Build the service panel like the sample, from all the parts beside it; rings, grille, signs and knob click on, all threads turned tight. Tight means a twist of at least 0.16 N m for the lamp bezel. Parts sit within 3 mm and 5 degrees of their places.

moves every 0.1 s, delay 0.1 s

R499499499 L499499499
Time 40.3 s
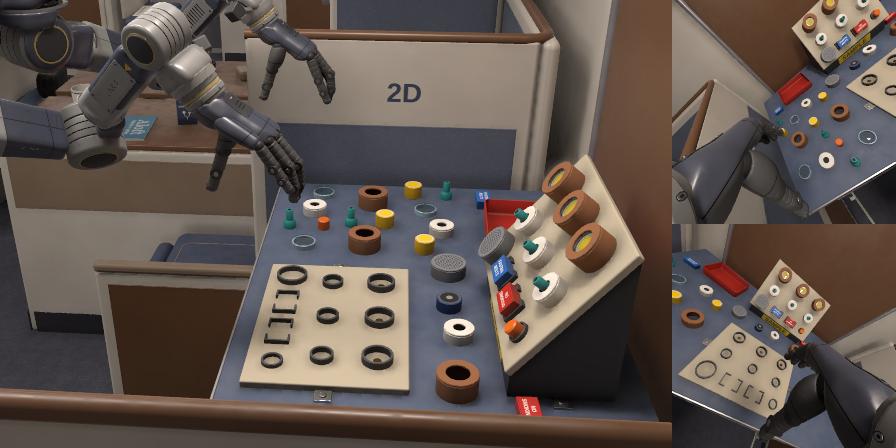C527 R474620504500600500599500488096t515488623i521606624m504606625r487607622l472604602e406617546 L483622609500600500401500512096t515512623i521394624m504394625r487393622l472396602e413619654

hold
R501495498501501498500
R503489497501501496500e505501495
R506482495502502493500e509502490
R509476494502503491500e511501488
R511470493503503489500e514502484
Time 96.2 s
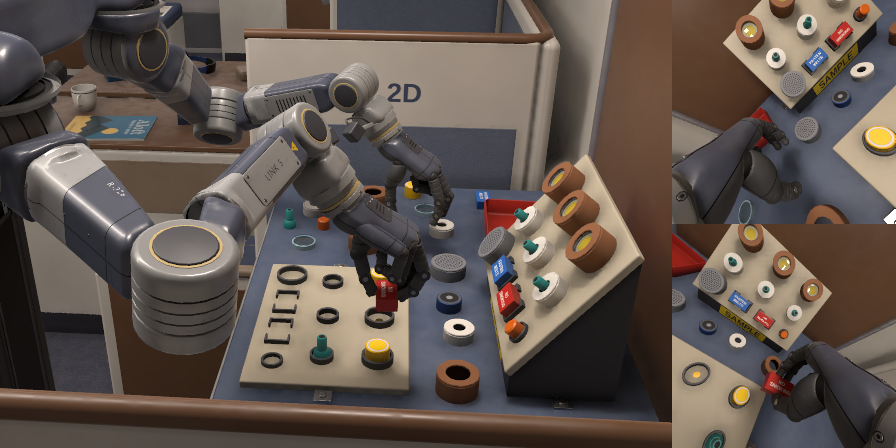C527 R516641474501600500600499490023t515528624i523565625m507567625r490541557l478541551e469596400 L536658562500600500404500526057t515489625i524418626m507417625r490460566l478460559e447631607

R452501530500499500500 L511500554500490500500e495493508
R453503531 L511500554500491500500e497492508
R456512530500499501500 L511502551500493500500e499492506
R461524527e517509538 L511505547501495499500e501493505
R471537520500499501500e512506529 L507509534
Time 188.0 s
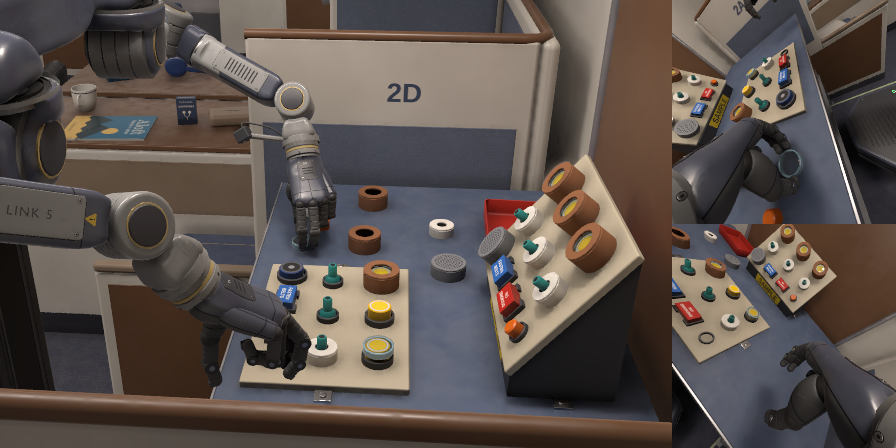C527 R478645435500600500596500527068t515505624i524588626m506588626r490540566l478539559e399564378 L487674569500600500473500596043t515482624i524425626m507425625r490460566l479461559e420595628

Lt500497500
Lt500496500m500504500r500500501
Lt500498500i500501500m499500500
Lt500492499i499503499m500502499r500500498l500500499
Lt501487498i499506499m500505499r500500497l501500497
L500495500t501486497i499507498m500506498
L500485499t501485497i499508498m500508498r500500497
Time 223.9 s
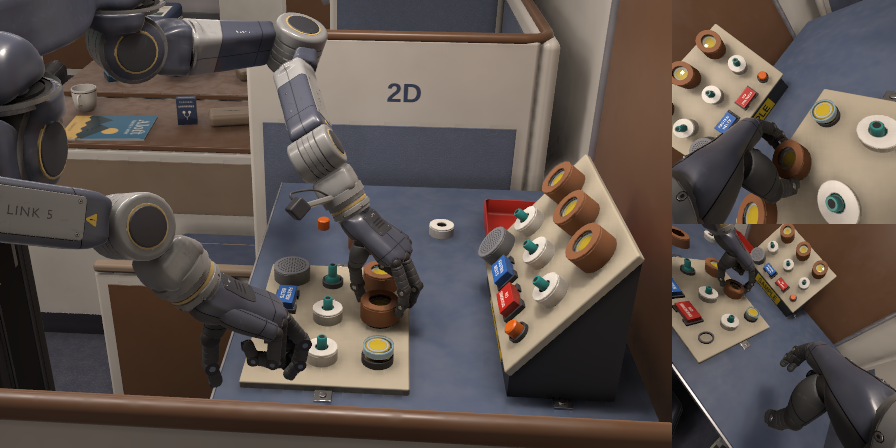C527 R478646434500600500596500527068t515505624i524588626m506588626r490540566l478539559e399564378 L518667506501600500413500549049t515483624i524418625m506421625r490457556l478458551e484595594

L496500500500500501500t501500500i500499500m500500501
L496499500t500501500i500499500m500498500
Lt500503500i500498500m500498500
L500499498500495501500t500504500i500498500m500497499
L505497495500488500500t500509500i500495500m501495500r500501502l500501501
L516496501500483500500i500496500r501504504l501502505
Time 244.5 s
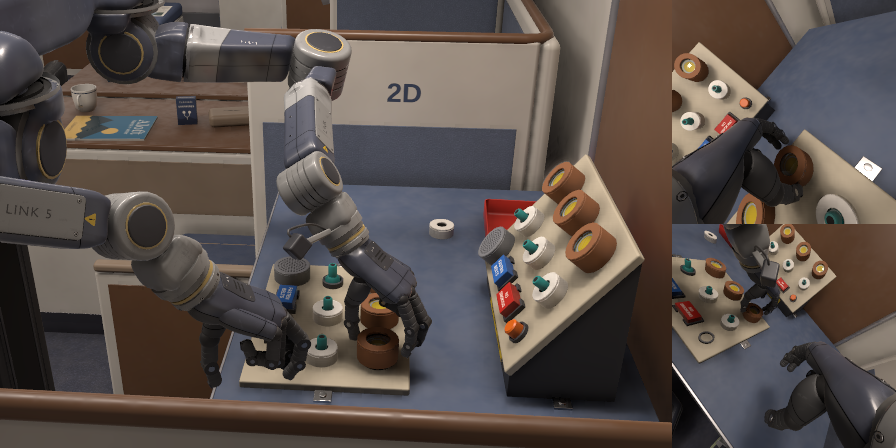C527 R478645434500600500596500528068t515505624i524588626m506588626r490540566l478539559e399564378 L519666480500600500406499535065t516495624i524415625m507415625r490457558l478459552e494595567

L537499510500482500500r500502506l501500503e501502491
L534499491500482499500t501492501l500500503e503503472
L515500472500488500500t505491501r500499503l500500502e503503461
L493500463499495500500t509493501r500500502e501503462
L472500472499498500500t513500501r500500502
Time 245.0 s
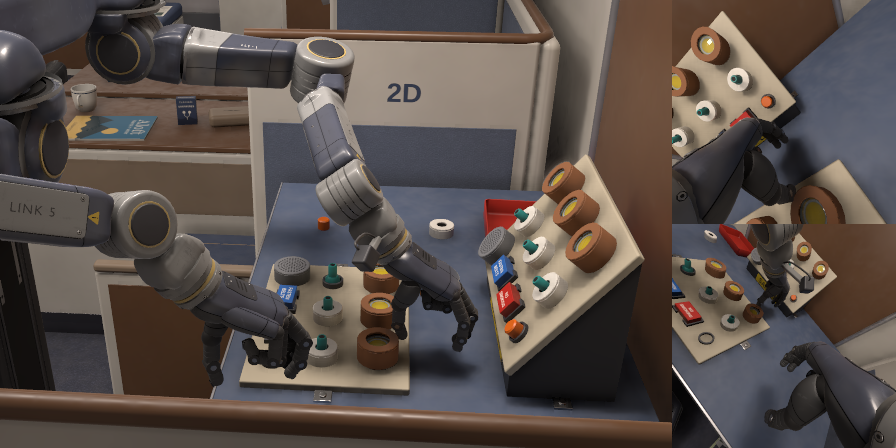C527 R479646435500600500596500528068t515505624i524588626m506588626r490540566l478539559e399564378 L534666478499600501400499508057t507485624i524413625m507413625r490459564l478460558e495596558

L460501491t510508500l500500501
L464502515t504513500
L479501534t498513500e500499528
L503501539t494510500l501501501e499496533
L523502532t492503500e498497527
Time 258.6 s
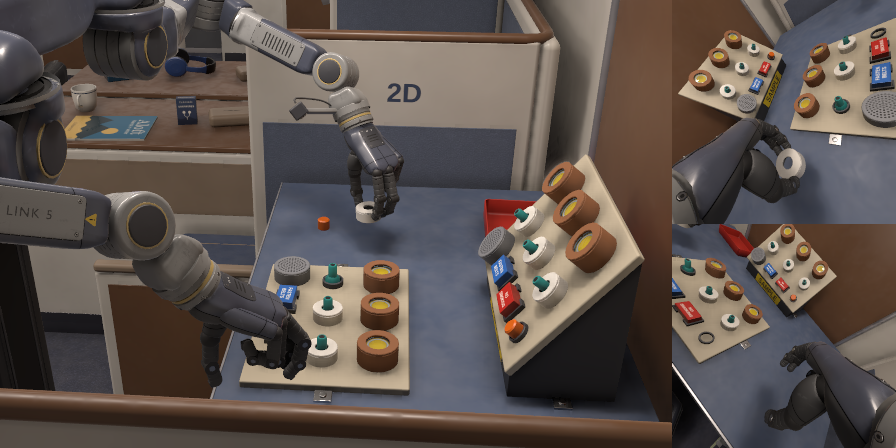C527 R478645435500600500596500528068t515505624i524588626m506588626r490540566l478539559e399565378 L514657563501600501440500580038t515482624i524429626m506430625r490458557l478458551e441582627

L462500463t501489499e504480498
L473500456
L487500452t501490499m500504499
L499499452t501491499i500505499
L503499461t500492499i500504499m500503499
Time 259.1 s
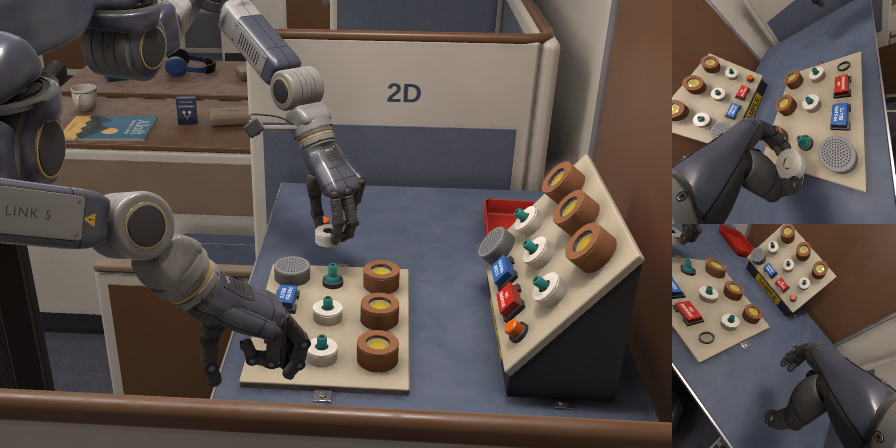C527 R478645435500600500596500527068t515505624i524588626m506588626r490540566l478539559e399565378 L500657541500600501442499581038t515482625i523428626m506430626r490457556l478458551e447572624

L501500473t500493499r500500501
L499503487t500494499i500503499m500502499l501501501
L499505496m500503499r500500502
Lt501490499i499505500m500504499r500500501
L499501501t501486497i499507499m500506498
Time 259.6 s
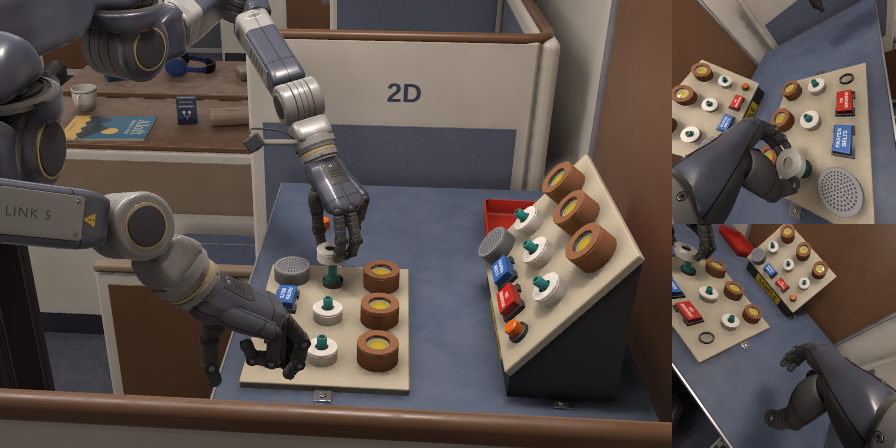C527 R478645435500600500596500528068t515505624i524588626m506588626r490540566l478539559e399565378 L500659531500600500441499581039t515483625i524428625m506429626r490458557l479459552e459577619

Lt501481496i499509498m500508497r500500499e501496499
L499500500t501484497m500507498l500499499
Lt501487498i499508498m500506498r500499498
Lt501482496i499509498m500508497r500500499
L500502500500500501500t503467490i498517495m499515494r500500501l500501501
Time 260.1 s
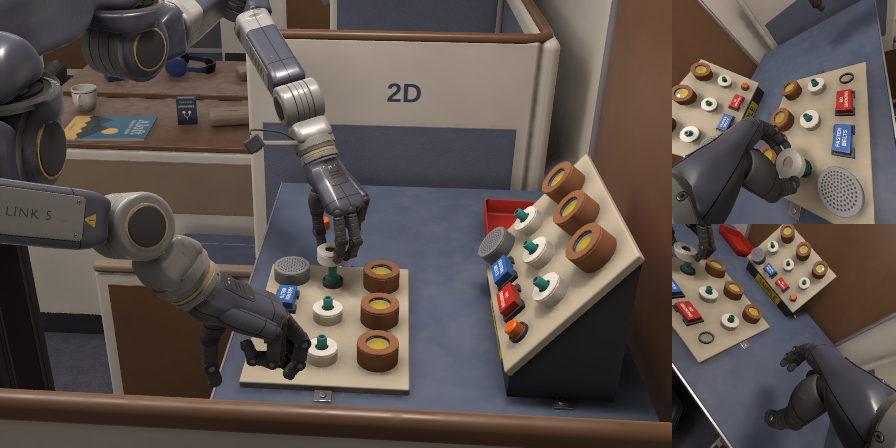C527 R478646435500600500596500527068t515505624i524588626m506588626r490540566l478539559e399565378 L501659531500600500441499581038t515482624i524429625m506430625r490457556l478458551e459576619

L501505500t505453480i497524492m499522490r500500501
L501510500500500501500t505456483i497523493m499521492r500499500l501500500
L500513500t504463488i497520495m500518494r500499498l500499499
L499514500t504466489i498519495m500517495
L499514500m500517494
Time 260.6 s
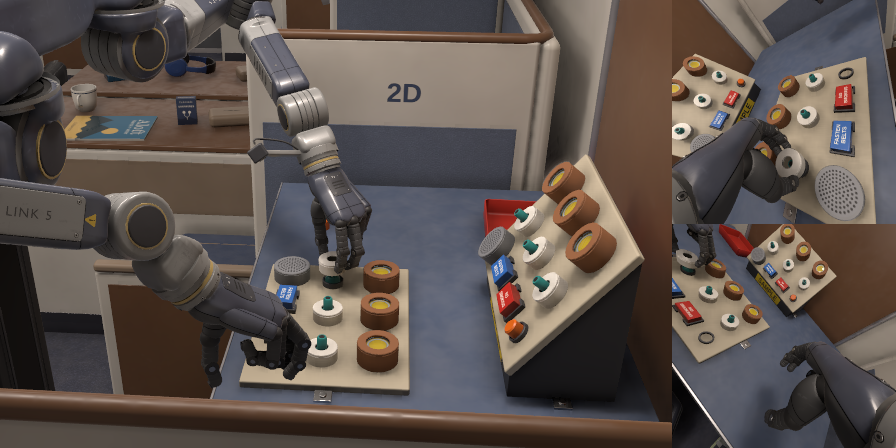C527 R478646435500600500596500527068t515505624i524588626m506588626r490540566l478539559e399565378 L501664530498600500441498581036t515480624i524429625m506431625r490457556l478458551e461579618

L499512500t504466489i498518495m500516494
L499511500t503468490i497517495m500515494
L499512500t503470491i497516496m500514495
L499513501t503471492i498516496
L499513501t503469491
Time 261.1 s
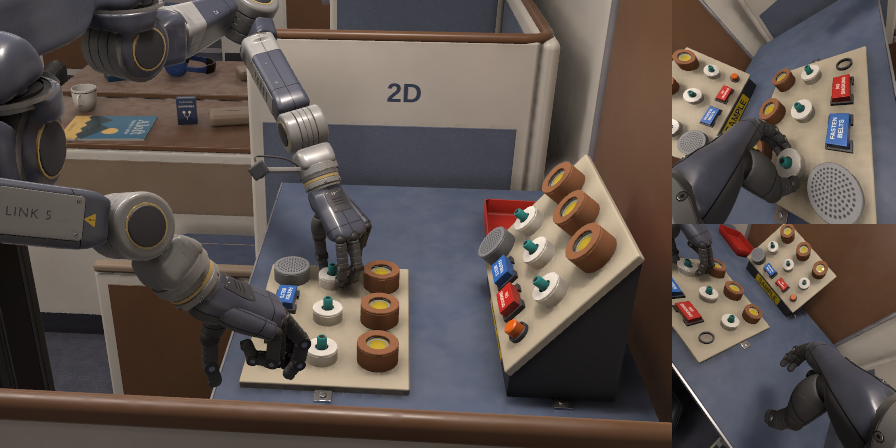C527 R478645435500600500596500528068t515505624i524588626m506588626r490540566l478539559e399565378 L501670530498600500441499581036t515481624i523430625m506431625r490457556l478458551e461586618

L499516502t504460486i498520494m499519492
L498514501t505454482i497523493m499521491
L498510502t506451480i497524492m500522491
L499506502
L498503502
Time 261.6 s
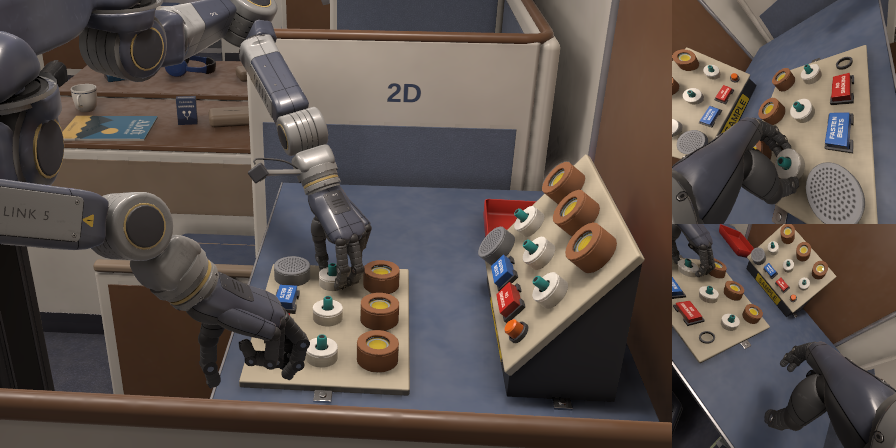C527 R478646435500600500596500527068t515505624i524588626m506588626r490540566l478539559e399565378 L501671530499600500441499581035t515482624i524431625m506432624r490457556l478458551e461587618

L497502501e502497499
L497503501t505453480i496523492m498522490e502497499
Lt505455482i496521493m498521491e501501499
Lt505458485i496520494m498520492
Lt505459485i497520494m498519492
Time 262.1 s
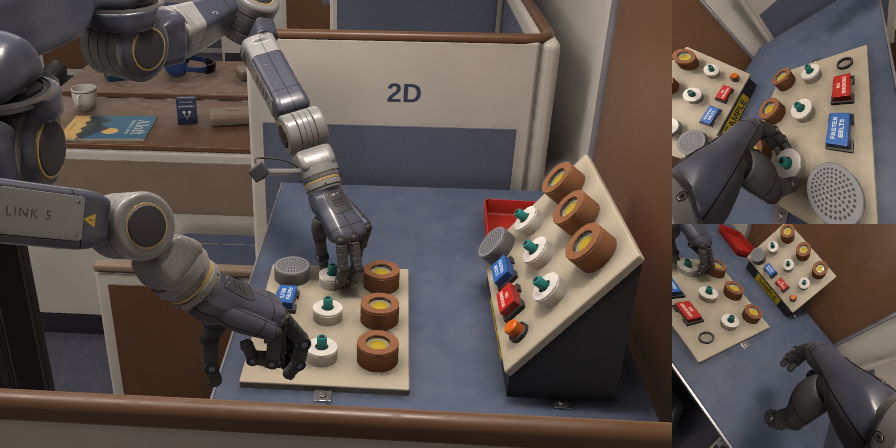C527 R478646434500600500596500527068t515505624i524588626m506588626r490540566l478539559e399565378 L501671530498600500441499581036t514482624i524431625m507432625r490457556l478458551e462586618

L498503501t505460486i498519494
L498500501t505461487m499518493
L499498501
L499498501
Lt505465489i497517495m501516493
L498498501t505464489i497518495
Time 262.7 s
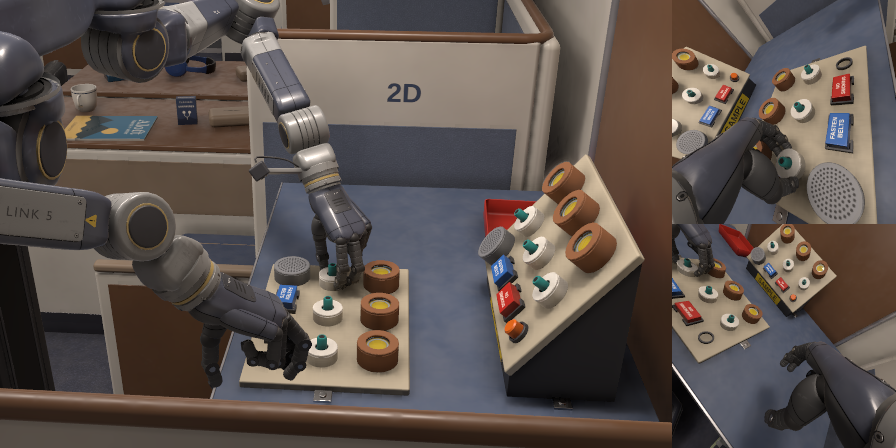C527 R478646434500600500596500527068t515505624i524588626m506588626r490540566l478539559e399565378 L501670530498600500441499581036t514481624i525430625m505432625r490457556l478458551e462585618

Lt505463488i497519495m500517493
Lt503471492i498514496m499514495
Lt501490499i499505499m500505499
L499499501t500501500i500499500m500499500
Lt500502500i500498500m500498500
L498500501t500503500i500497500m500497500
Lt500504500i500497500m500497500
L499498501t501508500i499489500m500489500r500502504l501502503
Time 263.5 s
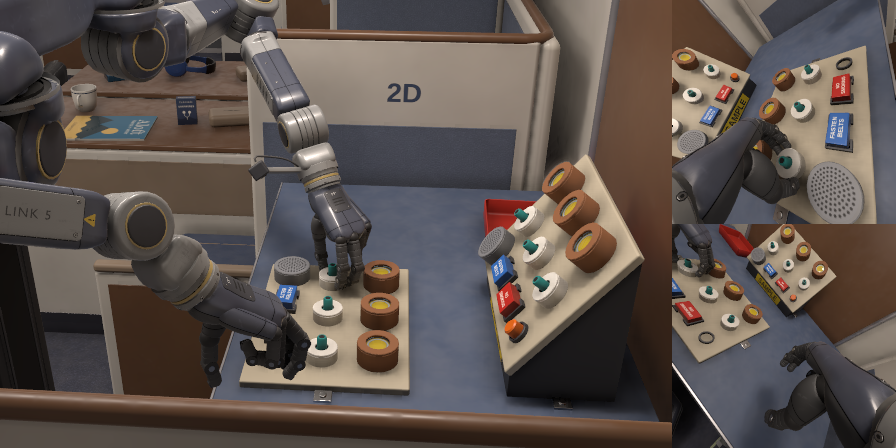C527 R478645435500600500596500528068t515505624i524588626m506588626r490540566l478539559e399565378 L501670530498600500441499581041t514484624i525427625m506428626r490457556l478458551e461585618

L501487501t501505500i499491500m500489499l500501503
L504475504500501500500t501502500i499495500m500493500r500502507l501502505
L513472515500502500500r500500504l500501503
L524475526500502500500t500499500m500501500r500500504l500500502e487476506
L532483534500503499500t500499500r500500502l500500502
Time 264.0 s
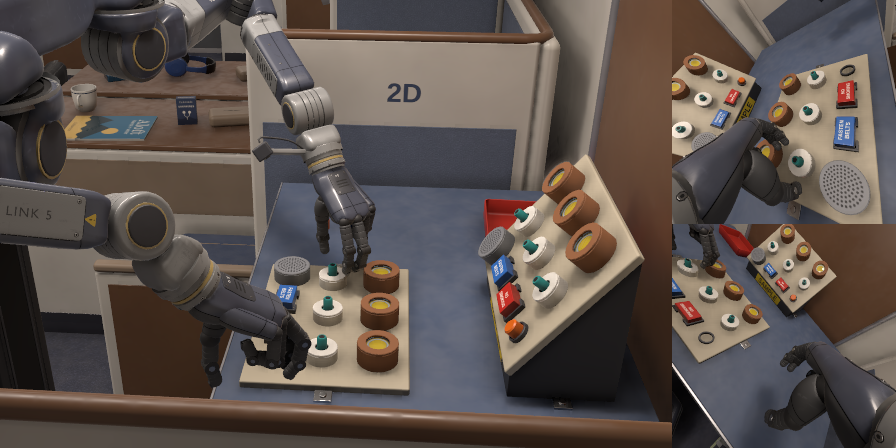C527 R478646435500600500596500528068t515505624i524588626m506588626r490540566l478539559e399565378 L504662533498600501443498582057t515489624i524418626m506417626r490459562l478460556e460575618

L531493539500504500500r500500502
L523498544500505500500r500500502
L511499548500505499500l501500502e474523513
L495500549500505499500r500501501e466515513
L481500548500505499500r500501501e461509512
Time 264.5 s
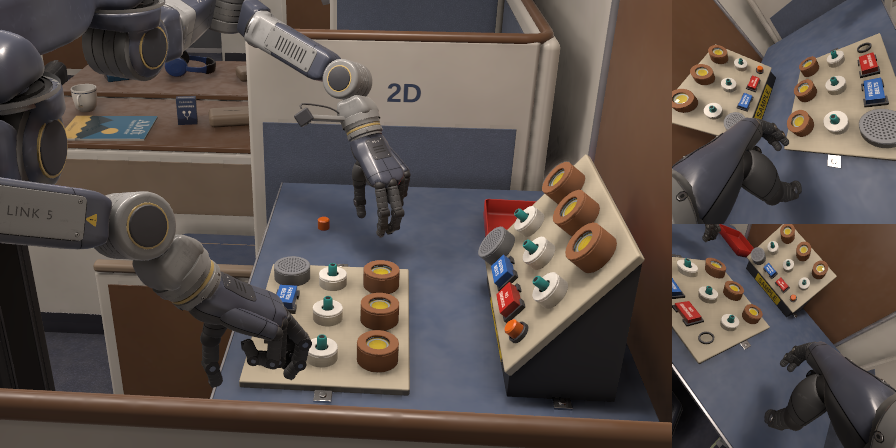C527 R478646435500600500596500527068t515505624i524588626m506588626r490540566l478539559e399565378 L518657556499600501448499586055t515489624i524418626m506418625r490459565l478460558e448583624

L470500544500504499500l500501501
L465500539500504500500
L465503535501504500500
L468507531501503500500e464504501
L476511522e474503500
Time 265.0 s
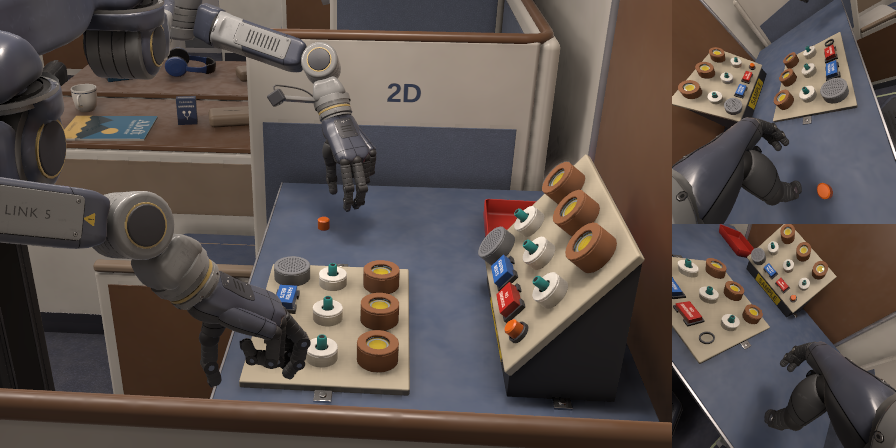C527 R478645435500600500596500527068t515505624i524588626m506588626r490540566l478539559e399565378 L503658579500600500455500589055t515489624i524418626m506418625r490460566l478461560e424588629

L486512512
L494511505
L498508502
L499505500
hold
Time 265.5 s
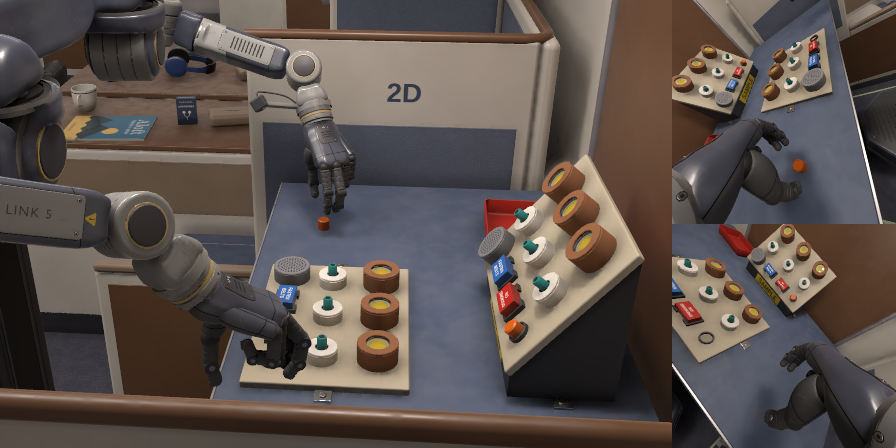C527 R478645435500600500596500527068t515505624i524588626m506588626r490540566l478539559e399564378 L496664586500600501456499590055t515489624i524418626m506418625r490460566l478461560e416591629

hold
hold
L500507500t500496500i500504500m500504500
L500515499t500488500i500512500m500512500
L499518499t500488500i500512500m500512500
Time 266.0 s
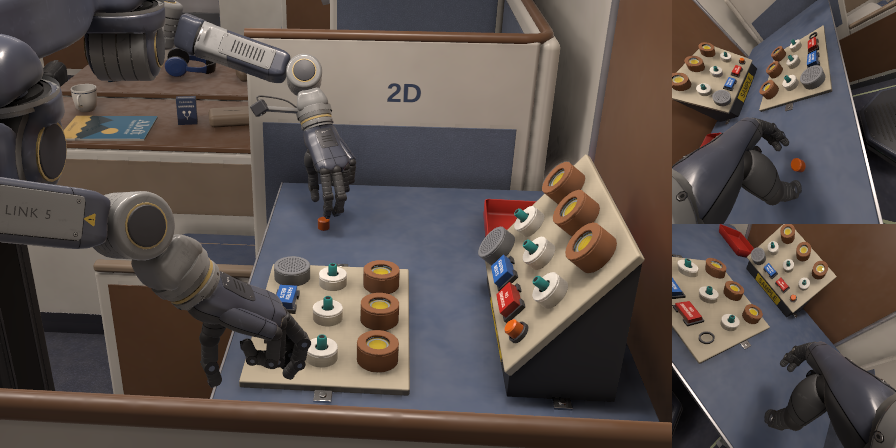C527 R478645435500600500596500528068t515505624i524588626m506588626r490540566l478539559e399564378 L496666586500600501456499590052t515487624i524420626m506420625r490460566l478461560e417592629

L499515500t500489500i500512500m500512500e502506499
L499509500t500490500i500512500m500512500
L499505500t500490500i500506500m500505500
Lt500496500i500506500m500505500
Lt500496500m500503500
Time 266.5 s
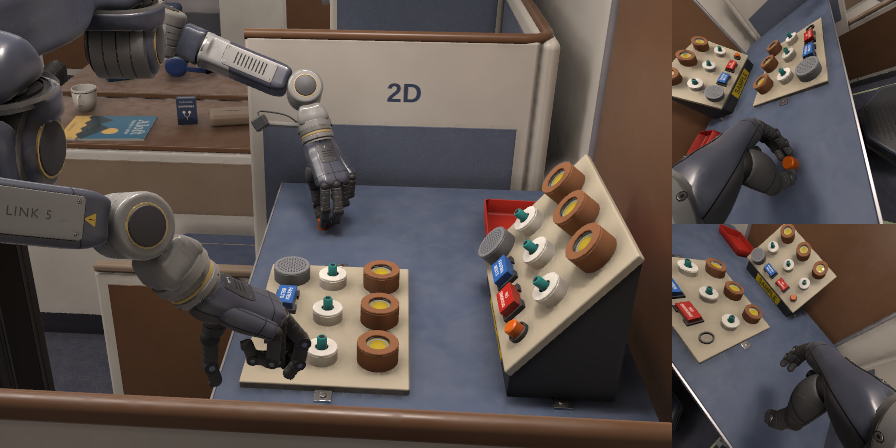C527 R478646435500600500596500527068t515505624i524588626m506588626r490540566l478539559e399565378 L496673586500600501456499590018t515470625i524437626m506437625r490460566l478461560e418596628

Lt500498499i500504499m500503499
Lt501492497i499505498m500504498r500500497l501499498
Lt501489497i499506498m500504498
L499498500i499505498r500500497l501499497
L499490499t501488497i499506498m500505498r500500497l501500497
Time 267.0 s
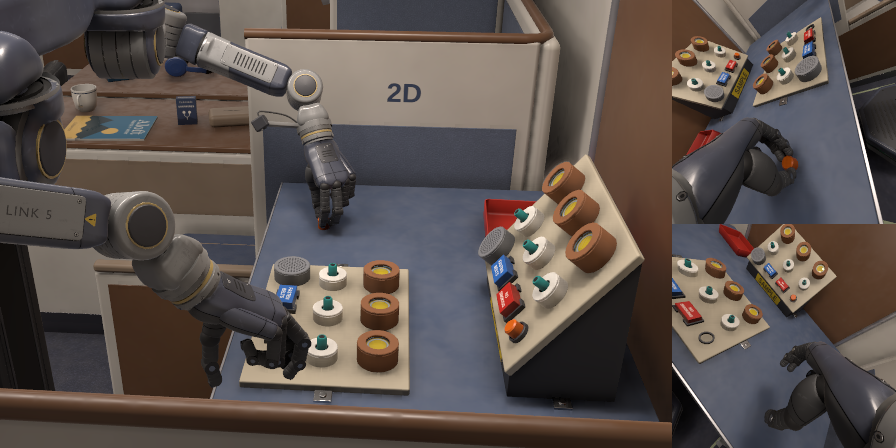C527 R478645435500600500596500527068t515505624i524588626m506588626r490540566l478539559e399565378 L496672586500600501456499590015t515469624i524439625m506439625r490460564l479460558e418596628

L498481495r500500497
L497476483i499507498r500500497l500500498
L495477470t501488496m500506498r500500497l500500498e505482502
L493484458l500500498e511483502
L492492451t501487496r500499497l500499498e518487501
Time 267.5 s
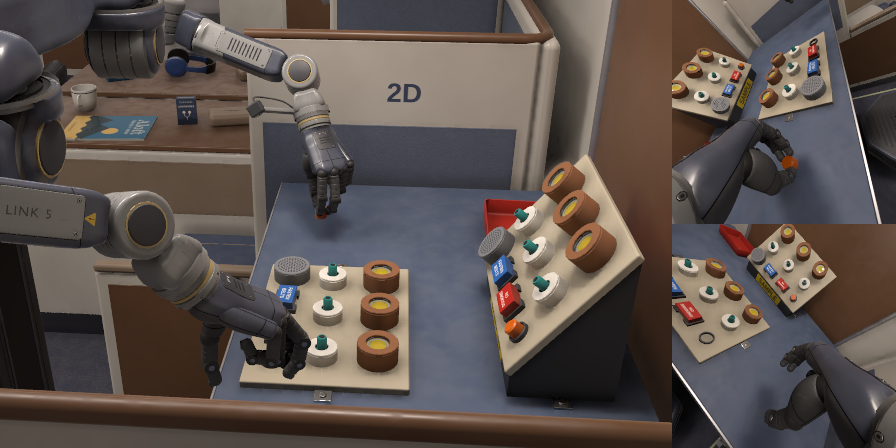C527 R478645435500600500596500528068t515505624i524588626m506588626r490540566l478539559e399565378 L495662576500600501456499590015t515469624i524440625m506439625r490460560l479460554e418590629

L491497448l500499498e525489500
L491498449e532487499
L491499449i498507498r499499499l500499498e538488496
L491499449
L491500450499496500500t501486496i498508498m499507497r499499499e540506491
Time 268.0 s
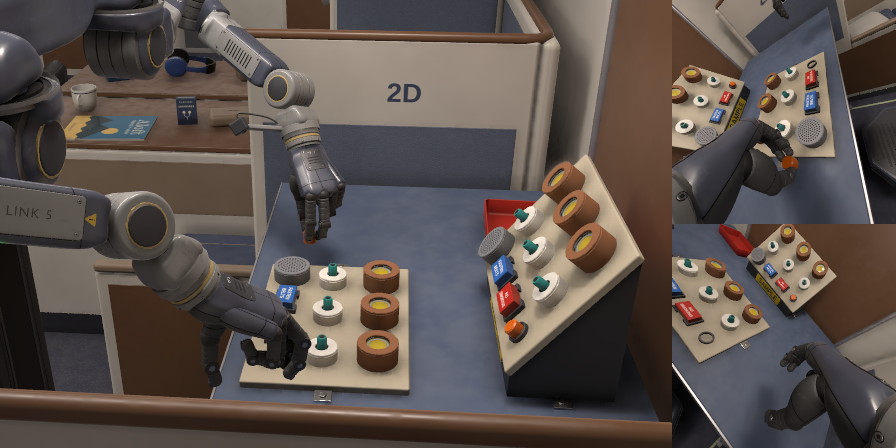C527 R478645435500600500596500527068t515505624i524588626m506588626r490540566l478539559e399565378 L490661548500600501456499590015t515469624i524440625m507439625r490459557l478459551e433582628

L491500452499492500500r500499499e532528490
L491499452500487500500t501485495r500498499
L492499453500483499500i499508497
L494499455499481499500
L495499457499481499500
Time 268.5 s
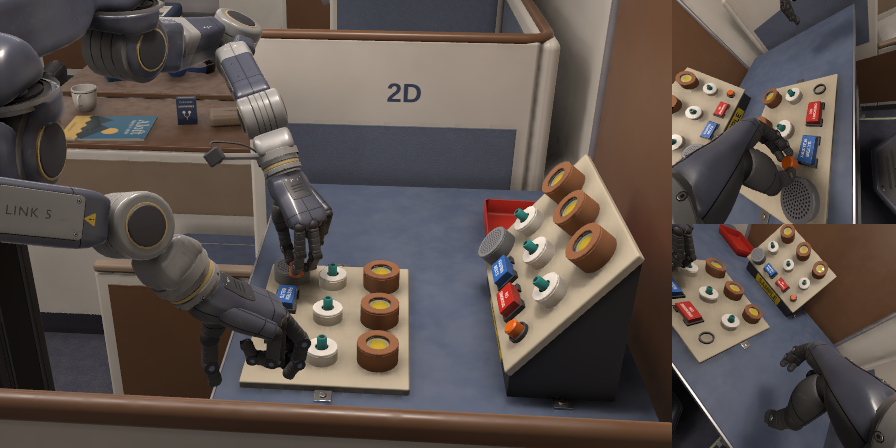C527 R478645435500600500596500527068t515505624i524588626m506588626r490540566l478539559e399564378 L486661522499600501439499579014t515469624i524440626m506439625r490457556l478458551e453599621

L494499457500481499500
L494499457500481499500
L494499456500481500500e533535433
L492500454500482500500e528527427
L491501454500485500500e521520429
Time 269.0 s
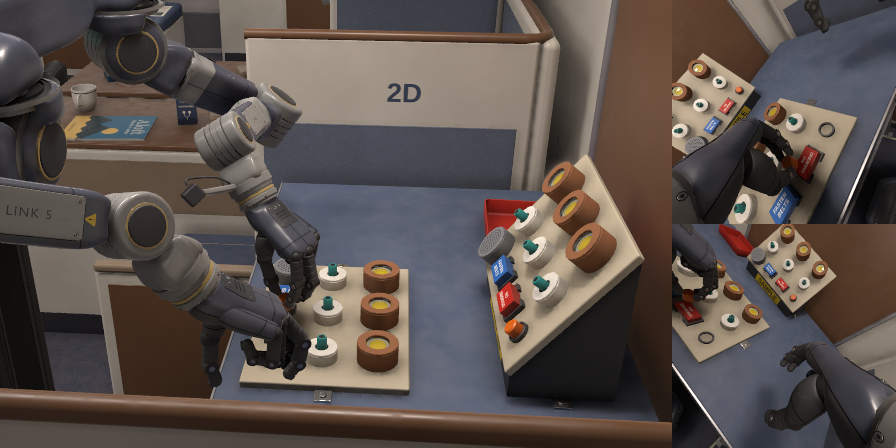C527 R478645434500600500596500527068t515505624i524588626m506588626r490540566l478539559e399564378 L483661497499600500415499553014t515469624i524440625m506439625r490457556l478458551e472625592

L491503456500489499500e514512436
L492505465500494499500
L494506477
L497507489
L499507498
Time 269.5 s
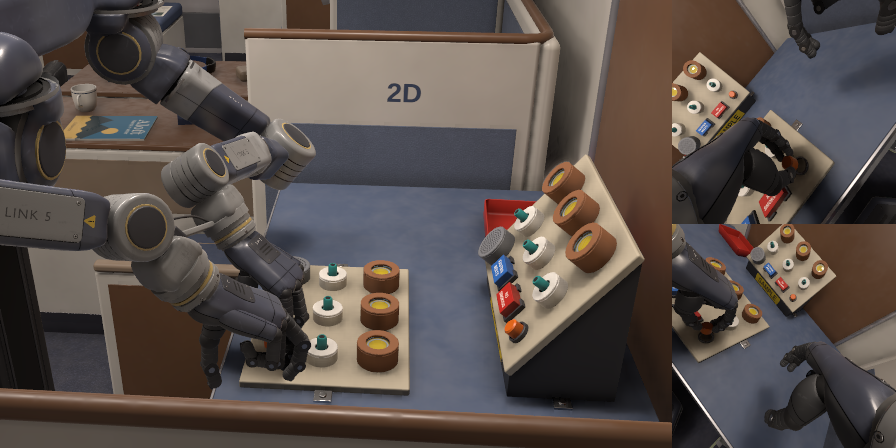C527 R478646434500600500596500527068t515505624i524588626m506588626r490540566l478539559e399564378 L480664478500600501409499540014t515469624i524440625m506439625r490457556l478458551e478632563

L499505501
hold
hold
hold
hold
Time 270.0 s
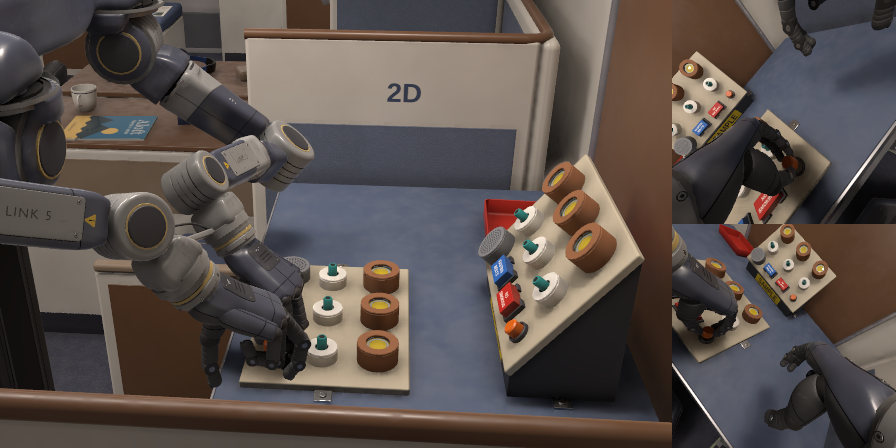C527 R478646434500600500596500528068t515505624i524588626m506588626r490540566l478539559e399564378 L480666478500600500409500541014t515469624i524440625m506439625r490457556l478458551e478633562

hold
L500499502
hold
L499500502
hold
hold
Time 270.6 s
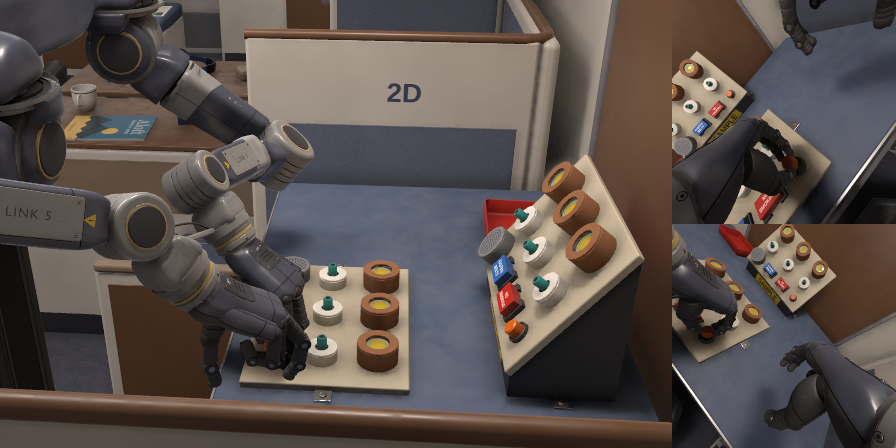C527 R478646434500600500596500527068t515505624i524588626m506588626r490540566l478539559e399564378 L480666478500600500409500541014t515469624i524440625m506439625r490457556l478458551e478632563

L498502500t502482494i498511496m500509496
L498505500t503471489i497516494m500514494r500500501l500500501
L498507500t504467485i497518492m500516492
L499508501t504466485i497519492m499516492
L499510501r500500499
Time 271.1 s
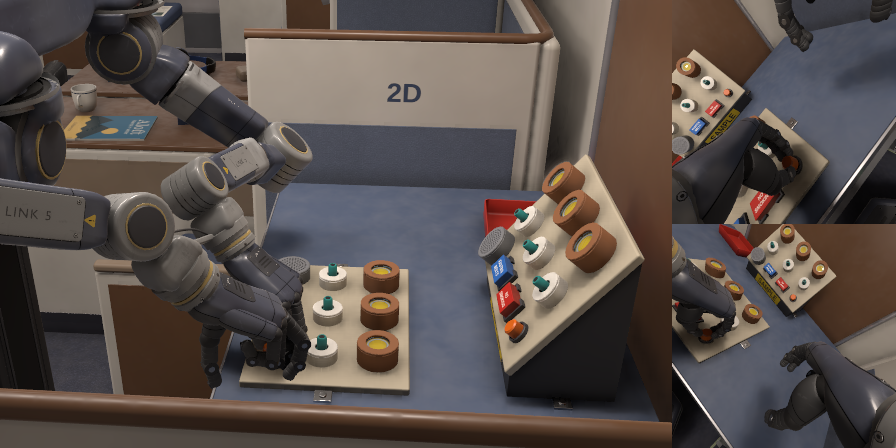C527 R478646434500600500596500527068t515505624i524588626m506588626r490540566l478539559e399564378 L479668478500600500409500541013t515468624i524441625m507440625r490457557l478458551e477633563

L499513501m498517492l500500499
L499513501e499501504
L499516502
L499514501
L499511501501500502500
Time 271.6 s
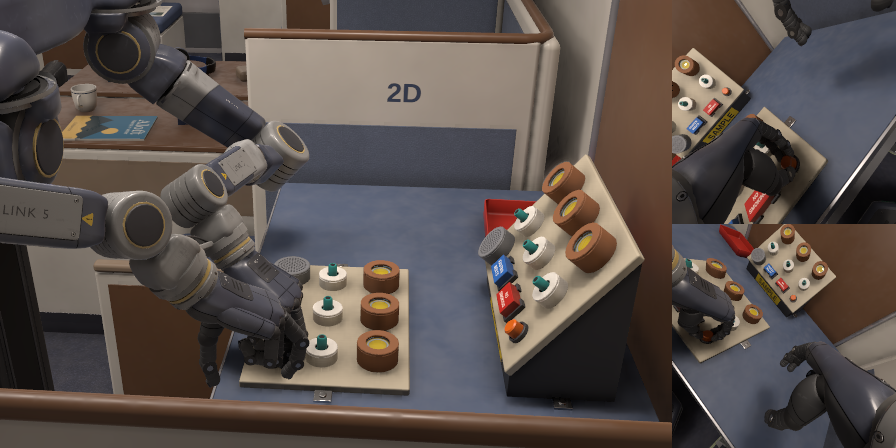C527 R478645435500600500596500528068t515505624i524588626m506588626r490540566l478539559e399565378 L480670478501600499409501541012t514468624i525442625m505440624r490457556l478458551e476634564

L499507501
L499504501
L499503501
hold
hold
L499500501
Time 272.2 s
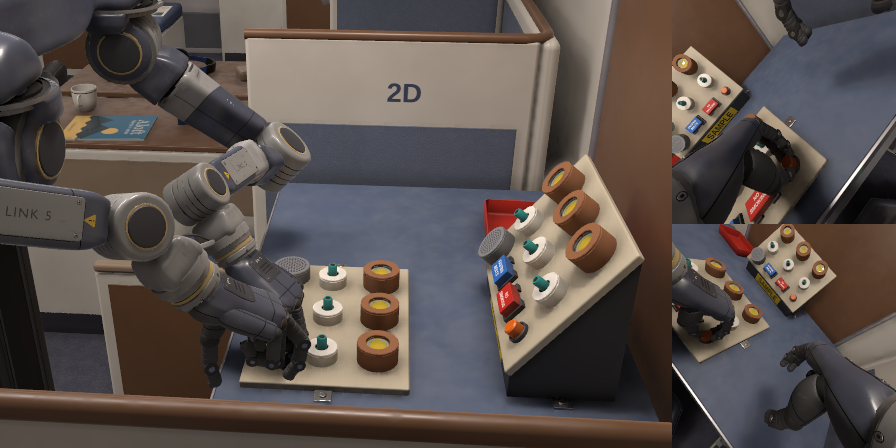C527 R478646434500600500596500527068t515505624i524588626m506588626r490540566l478539559e399565378 L480670478499600499409500541012t514468624i525442625m505440625r490457556l478458551e476634564

L499497501
L499497501
Li496517493
hold
hold
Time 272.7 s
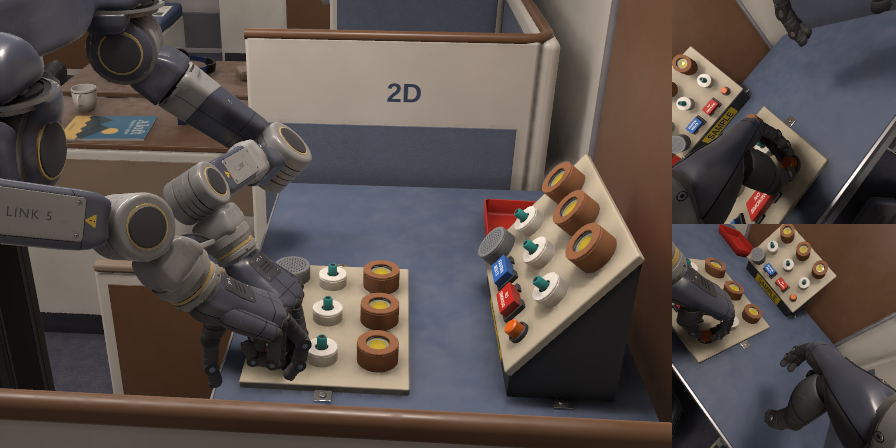C527 R478646434500600500596500528068t515505624i524588626m506588626r490540566l478539559e399564378 L480670478499600500409499541012t515468624i526442625m505440625r490457556l478458551e476634564

Lt503475490i496512495m500512494
L499499501t501491498i498504499m500504499
Lt500501500i500499500m500499500
Lt500502500i500498500m500498500
L499500501t500503499i500497499m500497499
L499498501t500504500i500496500m500496500
L499487501t500507500i499490500m500492500r500502504l501501504
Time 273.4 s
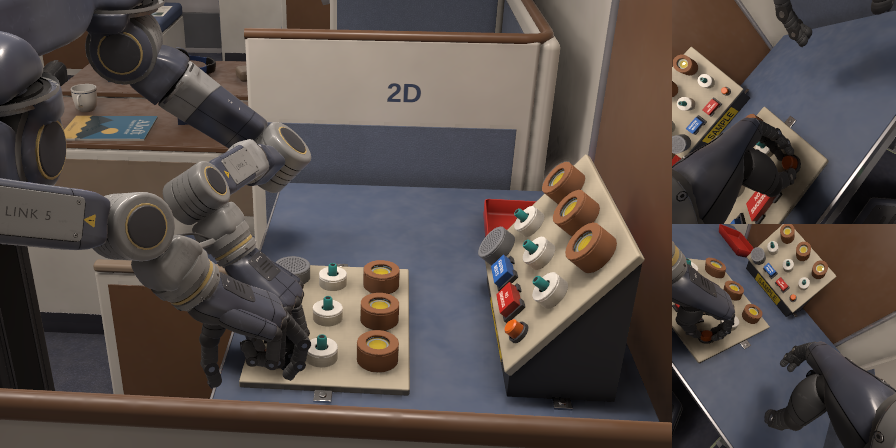C527 R478646434500600500596500527068t515505624i524588626m506588626r490540566l478539559e399564378 L480670478499600500409499541018t514471624i526439625m505437625r490457556l478458551e476634564

L500473503t500505500i499492500m501494500r500501504l500501503e509491494
L503462507500498500500i498495500r500502507l501502506e513486493
L507456513500497500500l500501503
L513460523500495500500r500500504
L519469533501494500500r500500502l500500502
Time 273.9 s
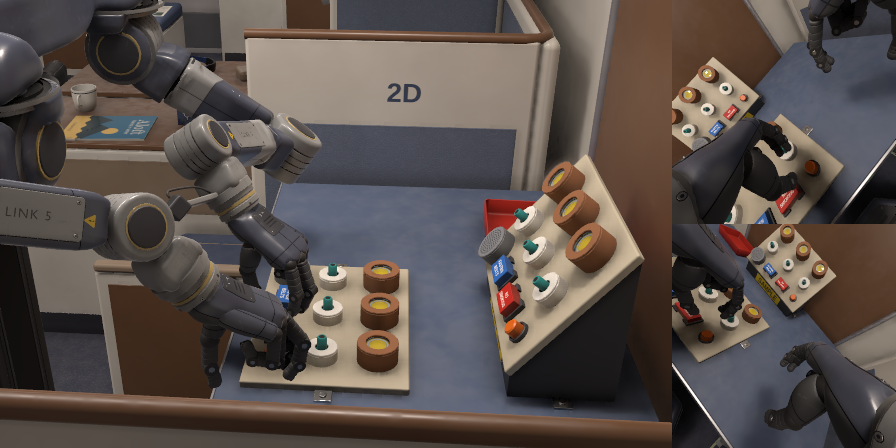C527 R478646434500600500596500527068t515505624i524588626m506588626r490540566l478539559e399564378 L482652482499600499408500538031t514476624i524430625m506430625r490459563l478461556e481629562

L524483540501494500500r500500502e496494534
L526493545500494500500e488498544
L525498547500493500500r500500502l501500502e482501546
L523500547500493500500e477502543
L520500548500493500500e473502542
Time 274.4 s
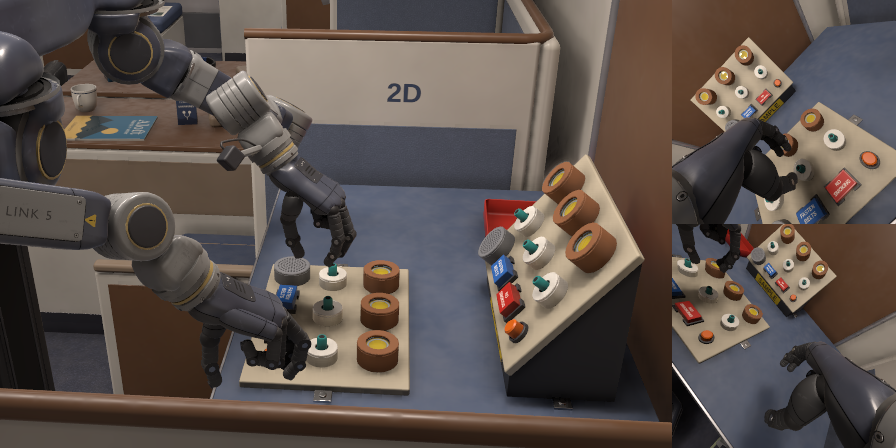C527 R478646435500600500596500528068t515505624i524588626m506588626r490540566l478539559e399564378 L496645505499600500403499526031t514477624i524430625m506430625r490459566l478461559e477627581

L517500550501493500500e470501540
L514500551501493499500e466501537
L511500552500493499500e461502534
L506499552500494500500e457502531
L503499552500495500500e455500527
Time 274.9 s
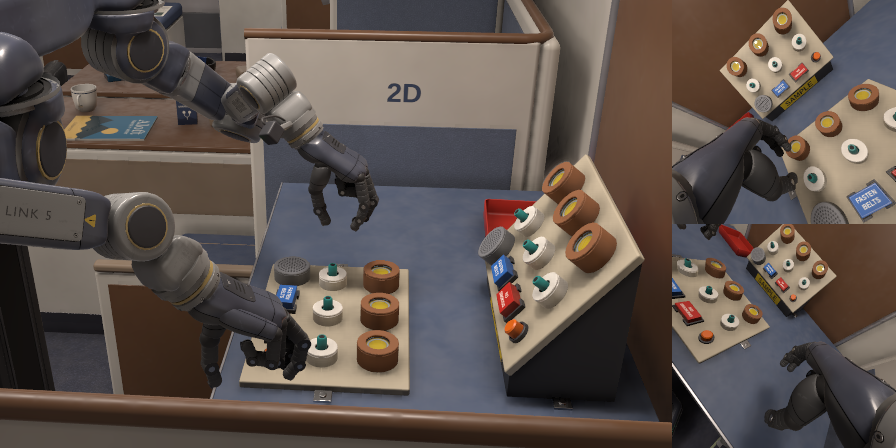C527 R478646434500600500596500527068t515505624i524588626m506588626r490540566l478539559e399564378 L504645532500600500401500513031t514477624i524430625m506430625r490459566l479461559e459628602

L501500551501495500500e455500523
L500500547501496500500e457500518
L499499536e467498511
L499500525e477498507
L500500513
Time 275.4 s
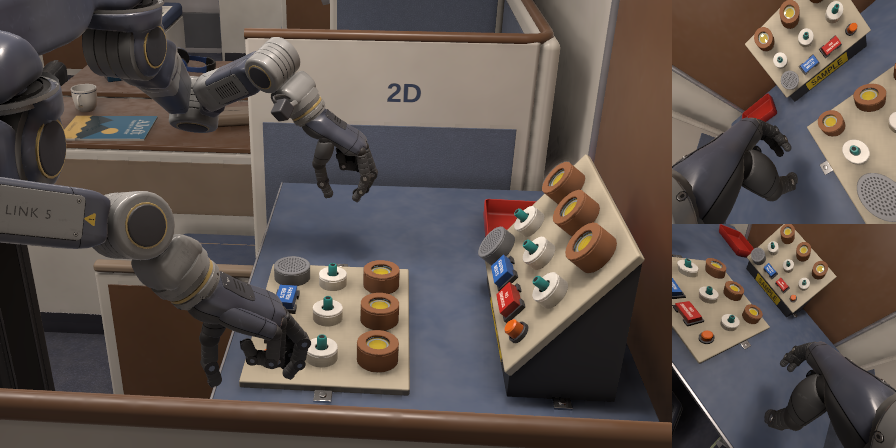C527 R478645435500600500596500528068t515505624i524588626m506588626r490540566l478539559e399564378 L505645556500600500400499507031t514477624i524430625m506430625r490459566l479461559e435628613

hold
hold
hold
hold
hold
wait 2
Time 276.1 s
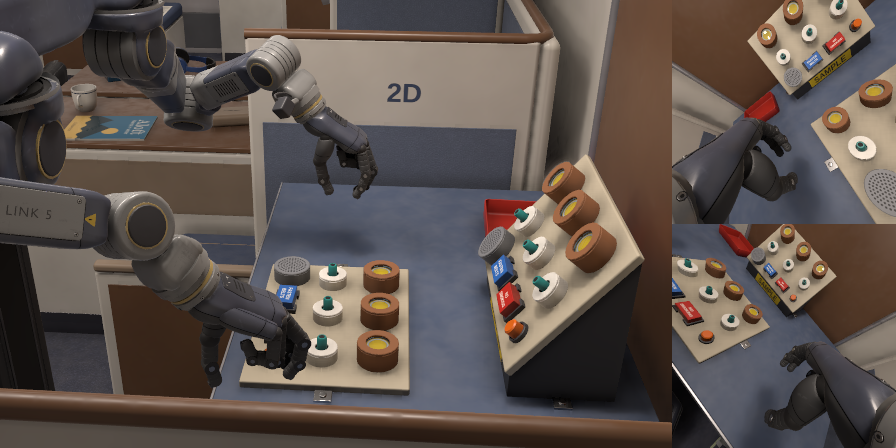C527 R478645435500600500596500527068t515505624i524588626m506588626r490540566l478539559e399564378 L505645558499600501400499507031t514477624i524430625m506430625r490459566l479461559e433627614

L499500499
hold
hold
hold
hold
hold
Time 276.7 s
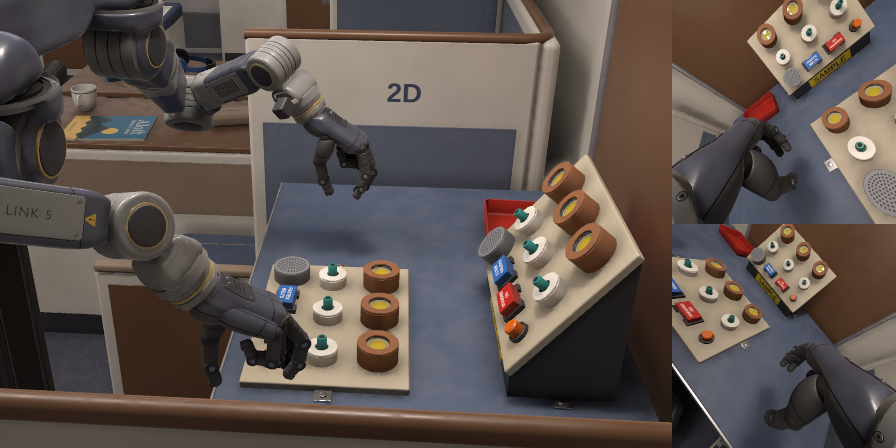C527 R478645435500600500596500527068t515505624i524588626m506588626r490540566l478539559e399564378 L505646558499600501400499507031t514477624i524430625m506430625r490459566l479461559e433628614

hold
hold
hold
hold
hold
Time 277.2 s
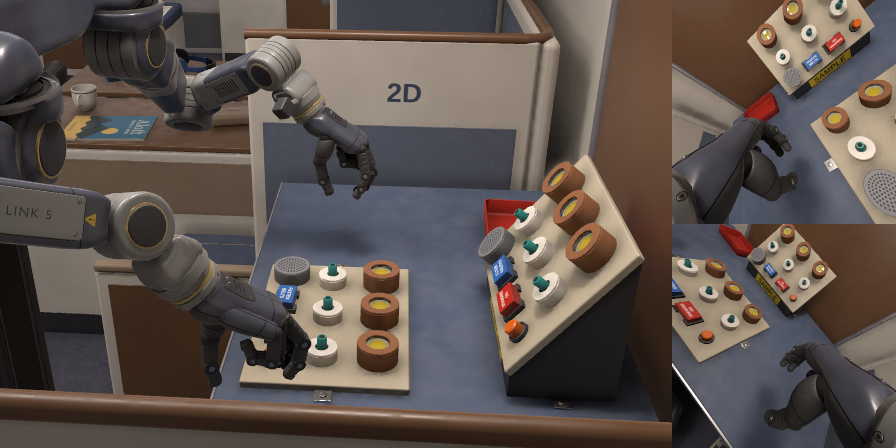C527 R478645435500600500596500527068t515505624i524588626m506588626r490540566l478539559e399564378 L505646558499600501400499507031t514477624i524430625m506430625r490459566l479461559e433628614

done
